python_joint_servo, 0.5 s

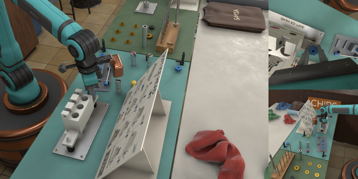R joints 17 4 104 0 72 -57, 657 -178 882, 0 0 -100, -64 77 0, 28. Camera 1051 -753 1572, -25 67 -70, 93 36 0
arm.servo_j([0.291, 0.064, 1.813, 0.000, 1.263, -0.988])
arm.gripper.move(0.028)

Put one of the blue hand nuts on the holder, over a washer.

arm.servo_j([0.292, 0.065, 1.815, 0.003, 1.261, 0.170])
arm.gripper.move(0.000)
